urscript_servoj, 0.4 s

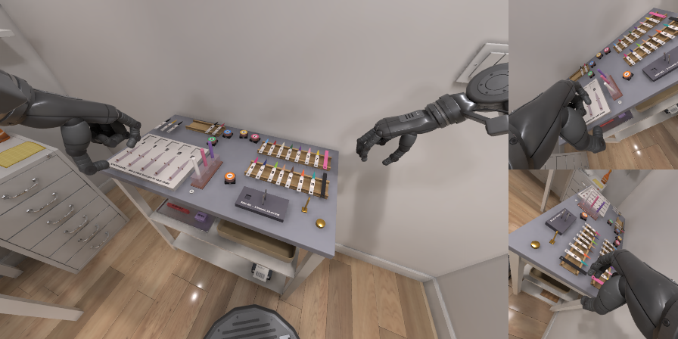R joints 118 81 -95 94 123 -79 -47, 440 -394 148, 2 3 -100, 48 88 4, 42, tips 15 17 124, 24 72 125, 6 76 125, -10 40 66, -21 39 60. L joints 123 64 -80 122 96 -80 36, 416 200 233, 2 0 -100, -89 46 -2, 28, tips 16 -16 109, 16 -75 108, 6 -44 74, -10 -40 66, -22 -39 59. Torso joints 210. Base. Head -8 38. Camera 139 -13 448, 70 -11 -71, -14 -99 2
servoj([2.0573, 1.4188, -1.6525, 1.6358, 2.1460, -1.3748, -0.8238]) # right
rq_move(145) # right
set_thumb([0.015, 0.017, 0.124]) # right
set_index([0.024, 0.072, 0.125]) # right
set_middle([0.006, 0.076, 0.125]) # right
set_ring([-0.010, 0.040, 0.066]) # right
set_little([-0.021, 0.039, 0.060]) # right
servoj([2.1422, 1.1110, -1.3877, 2.1334, 1.6736, -1.3973, 0.6207]) # left
rq_move(180) # left
set_thumb([0.016, -0.016, 0.109]) # left
set_index([0.016, -0.075, 0.108]) # left
set_middle([0.006, -0.044, 0.074]) # left
set_ring([-0.010, -0.040, 0.066]) # left
set_little([-0.022, -0.039, 0.059]) # left
set_torso([0.210])
set_base([0.000, 0.000, 0.0000])
set_head([-0.1401, 0.6615])

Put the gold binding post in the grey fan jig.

servoj([2.0570, 1.4211, -1.6516, 1.6371, 2.1461, -1.3749, -0.8250]) # right
rq_move(204) # right
set_thumb([0.015, 0.030, 0.124]) # right
set_index([0.024, 0.063, 0.126]) # right
set_middle([0.006, 0.065, 0.125]) # right
set_ring([-0.010, 0.040, 0.067]) # right
set_little([-0.022, 0.039, 0.060]) # right
servoj([2.0158, 0.8723, -1.4149, 2.1603, 1.6152, -1.1896, 0.5733]) # left
rq_move(225) # left
set_thumb([0.017, -0.026, 0.106]) # left
set_index([0.018, -0.065, 0.107]) # left
set_middle([0.006, -0.043, 0.074]) # left
set_little([-0.021, -0.039, 0.059]) # left
set_base([0.000, 0.000, -0.0001])
set_head([-0.1390, 0.6613])
